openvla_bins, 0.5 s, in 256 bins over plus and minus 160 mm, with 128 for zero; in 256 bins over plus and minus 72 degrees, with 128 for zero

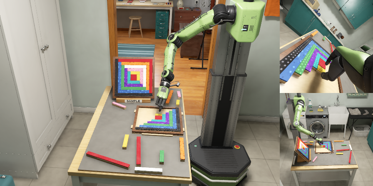R 130 98 1676, -24 93 28, -17 24 -95, 16, tips 15 25 124, 15 69 125, 7 44 73, -10 40 65. Base. Camera 946, 0 -88 -47

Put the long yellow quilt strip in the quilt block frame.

163 102 160 144 177 146 44 128 128 128 128 128 128 128 128 129 128 128 128 128 128 128
